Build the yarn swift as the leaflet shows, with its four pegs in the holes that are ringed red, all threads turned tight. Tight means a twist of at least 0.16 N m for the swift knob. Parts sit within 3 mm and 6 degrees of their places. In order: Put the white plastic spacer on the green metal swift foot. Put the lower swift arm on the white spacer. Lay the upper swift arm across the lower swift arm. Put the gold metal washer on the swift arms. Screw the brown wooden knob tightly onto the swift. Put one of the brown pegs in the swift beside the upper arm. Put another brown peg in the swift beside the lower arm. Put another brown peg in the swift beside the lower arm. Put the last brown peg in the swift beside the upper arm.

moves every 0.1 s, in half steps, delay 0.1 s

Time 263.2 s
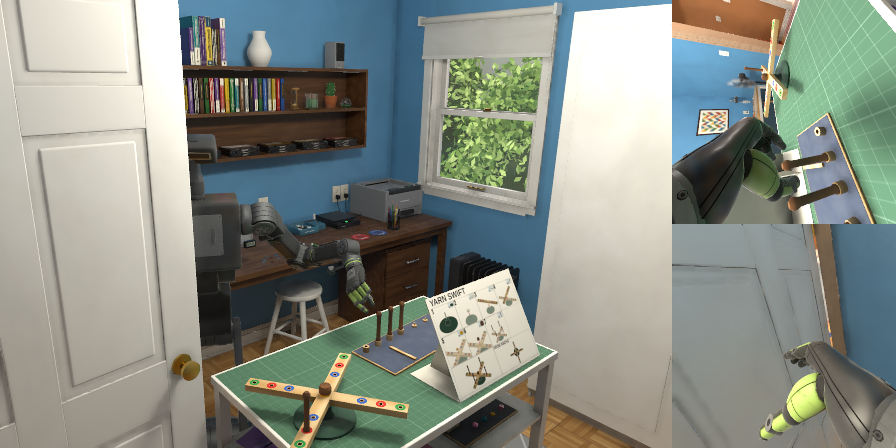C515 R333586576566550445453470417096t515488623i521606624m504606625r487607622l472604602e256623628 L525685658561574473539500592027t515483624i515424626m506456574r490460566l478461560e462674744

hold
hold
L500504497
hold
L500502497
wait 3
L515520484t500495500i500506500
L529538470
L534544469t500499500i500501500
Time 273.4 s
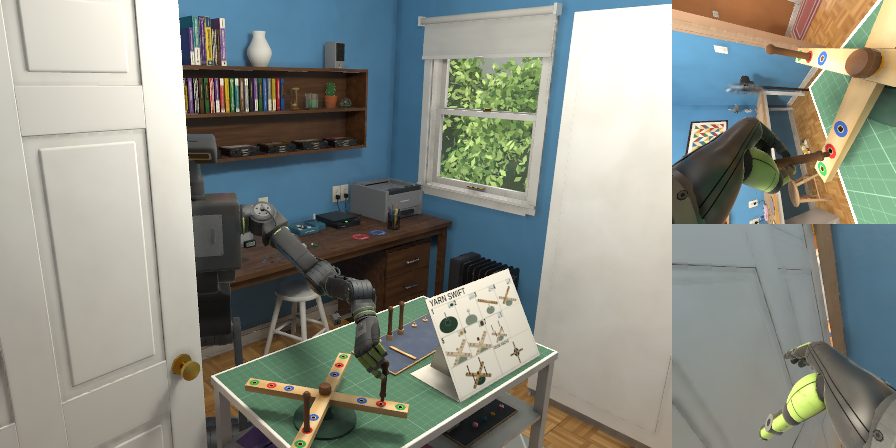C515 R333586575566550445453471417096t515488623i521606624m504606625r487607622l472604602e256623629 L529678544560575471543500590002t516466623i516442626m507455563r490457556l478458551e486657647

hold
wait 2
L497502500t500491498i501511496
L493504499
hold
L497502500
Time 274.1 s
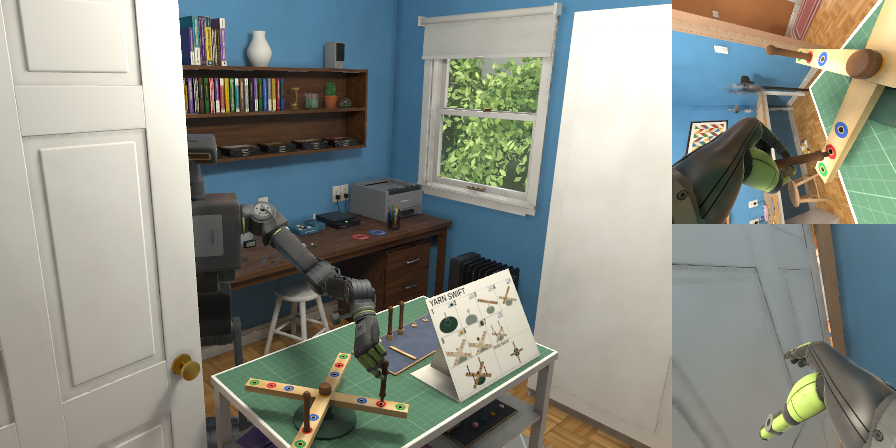C515 R333586575566550445453471417096t515488623i521606624m504606625r487607622l472604602e256623629 L528678544560575471543500590003t515467624i516443625m507455563r490457556l478458551e486658647

L499502501
hold
hold
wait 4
L497500506
L494502509
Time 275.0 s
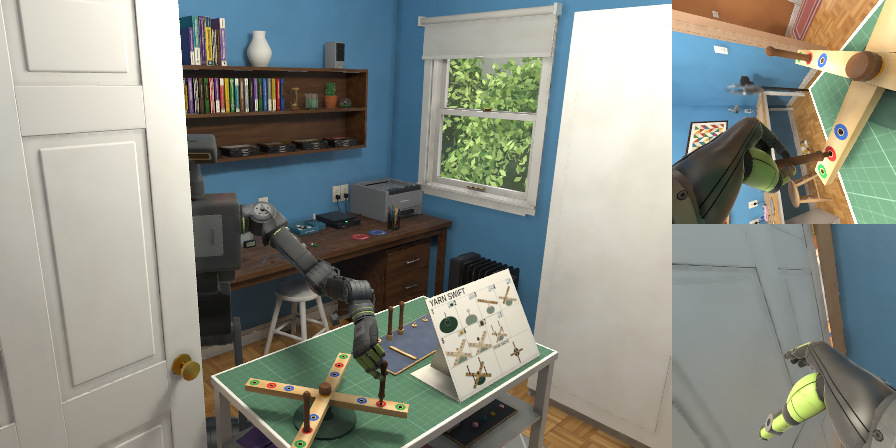C515 R333586575566550445453471417096t515488623i521606624m504606625r487607622l472604602e256623629 L527678544560575471543500590003t515467624i516443625m507455563r490457556l478458551e486658647

L499506504
L503508497
L506508494
L504510496
hold
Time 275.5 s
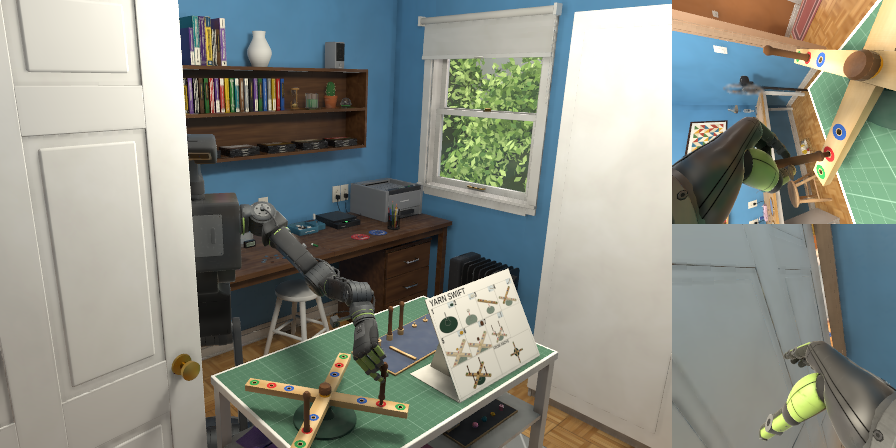C515 R333586575566550445453471417096t515488623i521606624m504606625r487607622l472604602e256623629 L528680543560575471543500590003t515467624i516443625m507455563r490457556l478458551e486658646

L499504504
L497504506
L497506506
hold
L500502503
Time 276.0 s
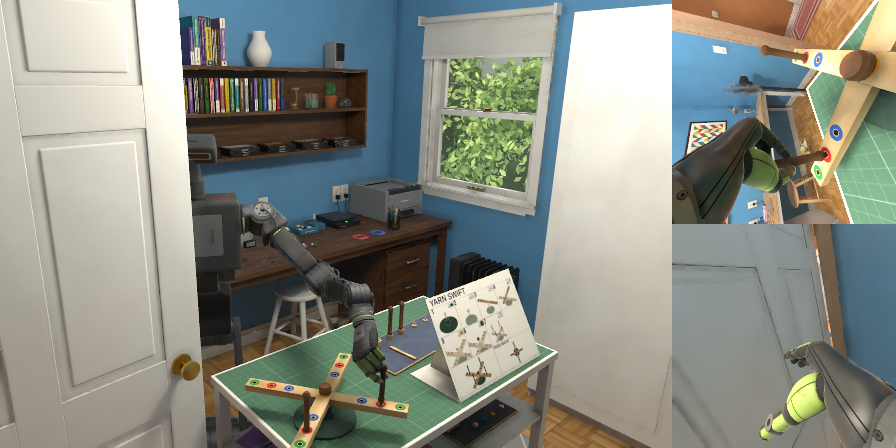C515 R333586575566550445453471417096t515488623i521606624m504606625r487607622l472604602e256623629 L527681543560575471543500590003t515467624i516443625m507455563r490457556l478458551e486659647

hold
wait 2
L500508503
L500514503
L500514503
L500510500
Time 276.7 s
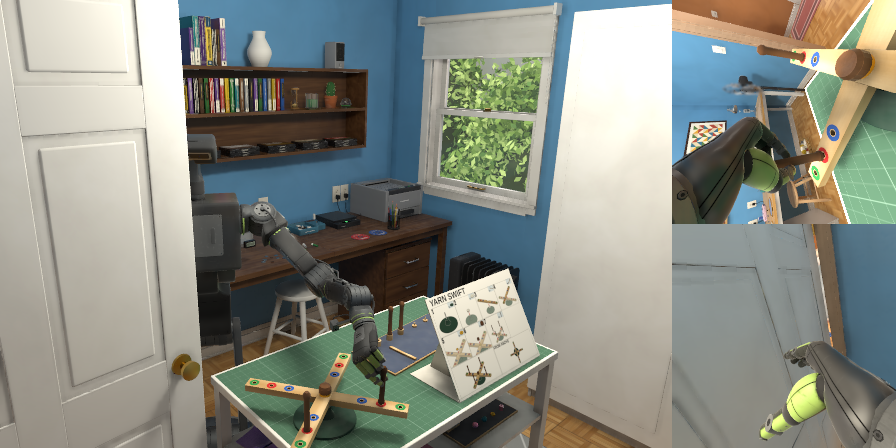C515 R333586575566550445453471417096t515488623i521606624m504606625r487607622l472604602e256623629 L527682544560575471543500590003t515467624i516443625m507455563r490457556l478458551e485659647

L500508500
hold
hold
L499500504t501492498i501508498
L499498504t500497499i500503499
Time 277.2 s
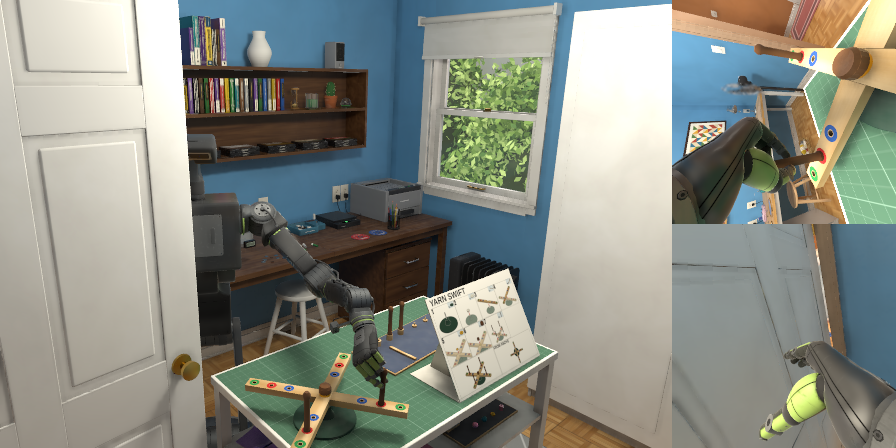C515 R333586575566550445453471417096t515488623i521606624m504606625r487607622l472604602e256623629 L527683543560575471543500590003t515467624i516443625m507455563r490457556l478458551e485659647

L499498504t500501500i500499500
L494494506t500503500i500497500
L480478512t500505500i499495500
L469462520t500517500i499481499m500501505r500502503l501502503
L469458543500498500500t500513500i499484500m500501504r500503504l500501503
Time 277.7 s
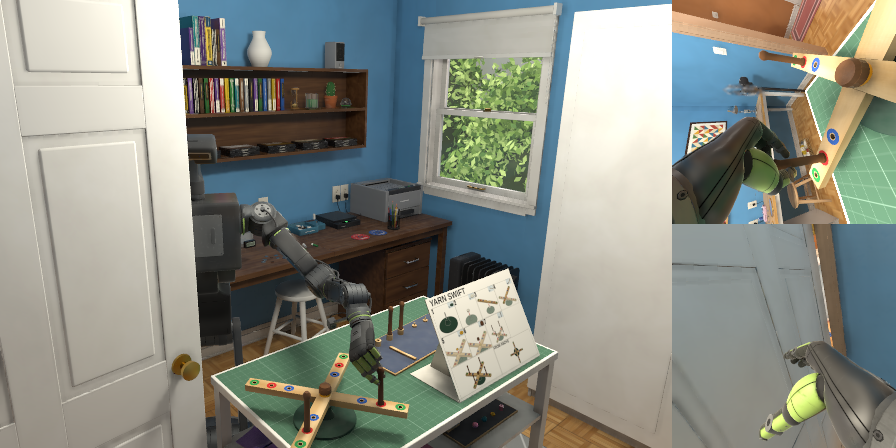C515 R333587575566550445453471417096t515488623i521606624m504606625r487607622l472604602e256623629 L524680545560575471544500590009t515471624i515438626m507455563r490457556l478458551e486660649

L477466564m500501508r500501505l500501504
L494486586501496501500m499500506r500501503l500501502
L508502603501494504500m499500506l501502504
L515510610r500500502e526520593
L517510609501496504500m500500502r500500502l501501503
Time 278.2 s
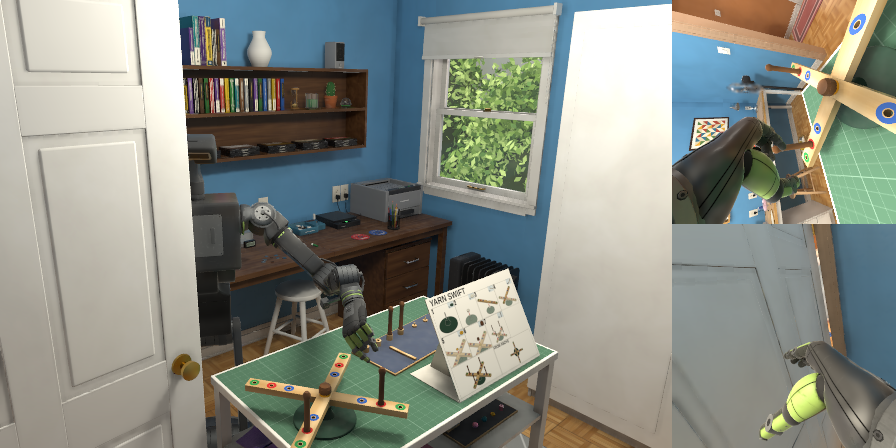C515 R333586575567550445453471417096t515488623i521606624m504606625r487607622l472604602e256623629 L522674569560575473540501591028t515483624i515424626m506456573r490460562l478461557e493667671

L515512607503494503500r500500502
L514510609r500500502l500500502
L514510609501496501500r500500502
L515510610501494504500r500500502e502494600
L515510610e490500593
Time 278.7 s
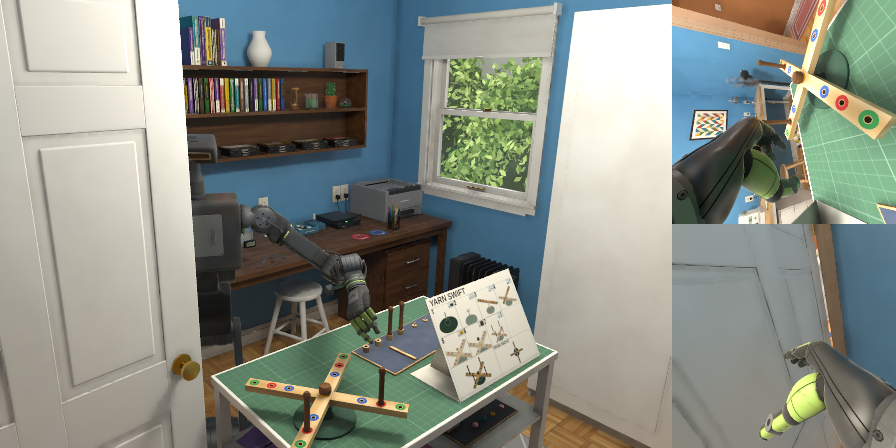C515 R333586575567550445453471417096t515488623i521606624m504606625r487607622l472604602e256623628 L525676594560576475537501593028t515483624i515424626m506456574r490460565l478461559e497667694

L515510607503496503500e480506589
L515510607503494503500
L514510609503494503500
L514510609501494501500
L517512609501494501500
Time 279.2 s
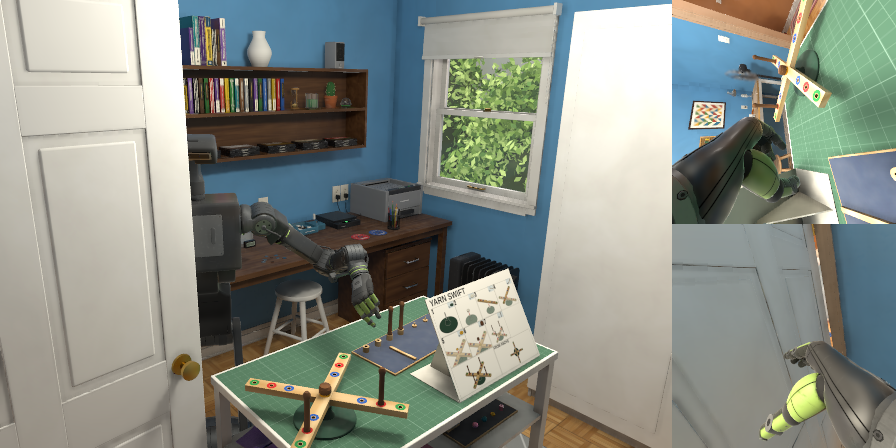C515 R333586575566550445453471417096t515488623i521606624m504606625r487607622l472604602e256623628 L529679626559578479533501594028t515483624i515424626m506456574r490460566l478461560e486671722

L517512609503494503500
L517510609
L515510610501496501500
L515512607500494503500
L515512599500494503500
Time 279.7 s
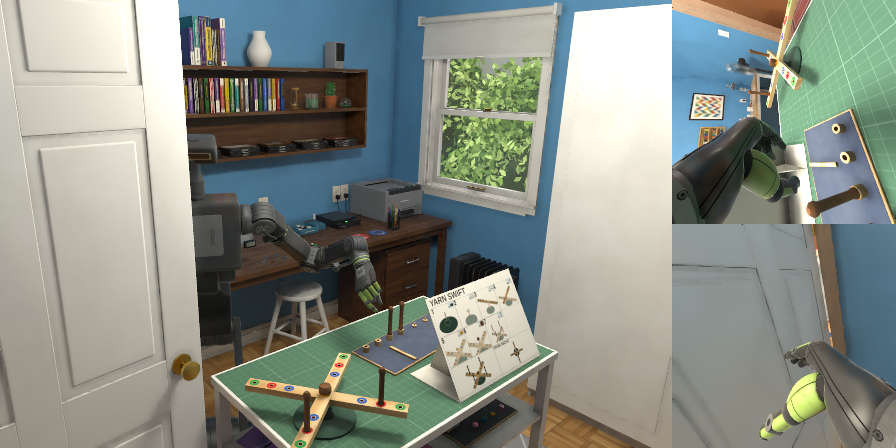C515 R333586575566550445453470417096t515488623i521606624m504606625r487607622l472604602e256623628 L532680652558579481529501596028t515483624i515424626m506456574r490460566l478461560e474673735

L515512585503496503500
L515516551
L514520517
L510516501500498500500
hold
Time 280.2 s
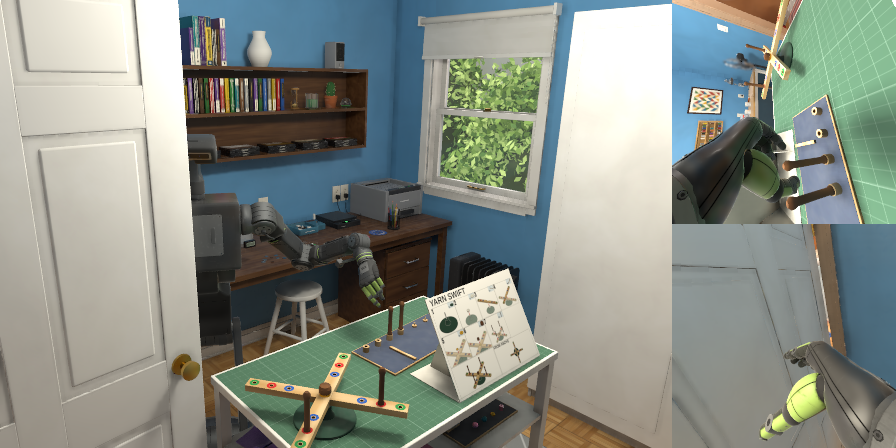C515 R333586576566550445453470417096t515488623i521606624m504606625r487607622l472604602e256623628 L536684667557580483527501596028t515483624i515424626m506456574r490460566l478461560e466674741

hold
hold
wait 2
L501504496
hold
hold
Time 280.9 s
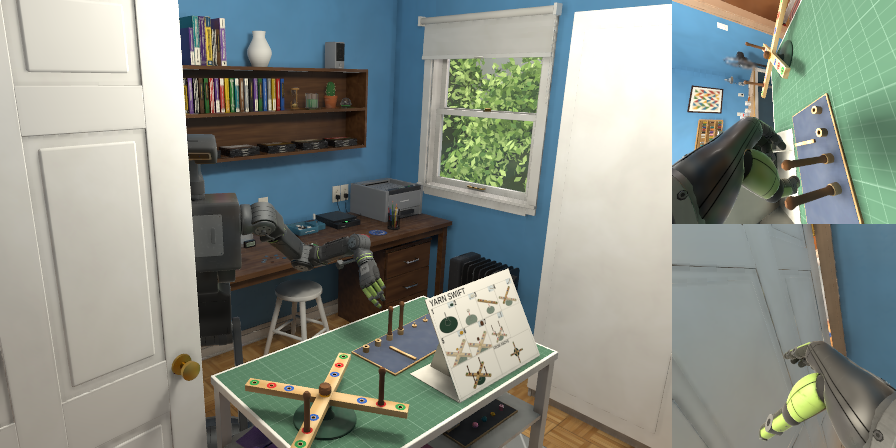C515 R333586576566550445453470417096t515488623i521606624m504606625r487607622l472604602e256623628 L536684667558580484527501596028t515483624i515424626m506456574r490460566l478461560e466674741

hold
L514520489t500495500i500506500
L528540477501500499500
L532546476
L528542480t500497500i500505499
